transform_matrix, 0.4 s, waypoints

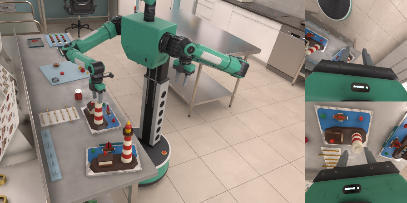R 543 41 207, 1 1 -100, 17 98 1, 52. L 306 452 410, 0 -2 -100, 1 100 -2, 40. Base. Camera 1384 1017 1085, -68 -47 -56, -62 78 10
right matrix: -0.985 0.174 0.006 0.543 0.174 0.985 0.010 0.041 -0.004 0.011 -1.000 0.207; gripper: 0.052
left matrix: -1.000 0.010 -0.003 0.306 0.010 1.000 -0.020 0.452 0.003 -0.020 -1.000 0.410; gripper: 0.040
base: 0.000 0.000 0.000

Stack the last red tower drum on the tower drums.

right matrix: -0.985 0.173 0.006 0.543 0.173 0.985 0.010 -0.032 -0.004 0.011 -1.000 0.222
left matrix: -1.000 0.009 -0.003 0.306 0.010 1.000 -0.019 0.451 0.003 -0.019 -1.000 0.410
